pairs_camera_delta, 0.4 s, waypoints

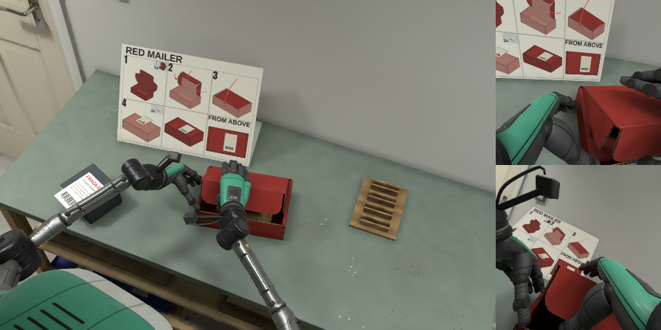R -64 57 1434, -17 3 98, 17 -98 6, 96, tips 16 -10 122, 21 106 124, 4 106 125, -13 107 122, -28 103 103. L -138 77 1491, 62 64 46, -3 60 -80, 96, tips 19 12 122, 21 -98 126, 4 -106 126, -12 -107 122, -28 -104 102. Base. Camera 1280, 3 -63 -78

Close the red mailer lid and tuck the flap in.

R: position x=+0 y=-1 z=-3 rotation rx=+0.1 ry=+0.0 rz=-0.1 thumb thumb_x=-1 thumb_y=+3 thumb_z=+0 index index_x=+0 index_y=+0 index_z=+0 middle middle_x=+0 middle_y=+0 middle_z=+0 ring ring_x=+0 ring_y=+0 ring_z=+0 little little_x=+0 little_y=+1 little_z=-1 | L: position x=+2 y=+4 z=+4 rotation rx=+0.7 ry=+0.2 rz=+0.6 grip=-12 thumb thumb_x=-8 thumb_y=-6 thumb_z=+1 index index_x=+2 index_y=+5 index_z=+1 middle middle_x=+0 middle_y=+0 middle_z=+0 little little_x=+0 little_y=+0 little_z=+0 | base forward=+0 left=+0 turn_left=+0.0
